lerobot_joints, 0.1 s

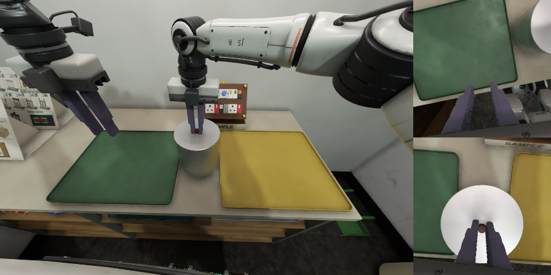R joints 109 -7 -103 60 -66 87 -116, 490 75 187, 0 0 -100, 0 -100 0, 14. L joints 129 62 -105 112 114 -101 51, 380 290 268, 0 0 -100, 0 -100 0, 32. Torso joints 355. Base. Head 6 46. Camera 150 8 505, 69 7 -72, 10 -100 0
{"right_j1.pos": 108.9, "right_j2.pos": -6.6, "right_j3.pos": -103.1, "right_j4.pos": 59.9, "right_j5.pos": -66.2, "right_j6.pos": 86.8, "right_j7.pos": -116.4, "right_grip.pos": 11, "left_j1.pos": 129.4, "left_j2.pos": 61.7, "left_j3.pos": -105.1, "left_j4.pos": 112.5, "left_j5.pos": 114.3, "left_j6.pos": -101.2, "left_j7.pos": 51.0, "left_grip.pos": 25, "t1.pos": 355.4, "forward.pos": 0.0, "left.pos": 0.0, "turn_left.pos": 0.0, "pan.pos": 5.6, "tilt.pos": 46.0}

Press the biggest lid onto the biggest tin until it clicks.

{"right_j1.pos": 108.1, "right_j2.pos": -6.3, "right_j3.pos": -103.5, "right_j4.pos": 60.4, "right_j5.pos": -66.7, "right_j6.pos": 86.0, "right_j7.pos": -116.3, "right_grip.pos": 0, "left_j1.pos": 129.3, "left_j2.pos": 61.6, "left_j3.pos": -105.1, "left_j4.pos": 112.3, "left_j5.pos": 114.3, "left_j6.pos": -101.2, "left_j7.pos": 50.9, "left_grip.pos": 25, "t1.pos": 355.3, "forward.pos": 0.0, "left.pos": 0.0, "turn_left.pos": 0.0, "pan.pos": 5.7, "tilt.pos": 46.0}
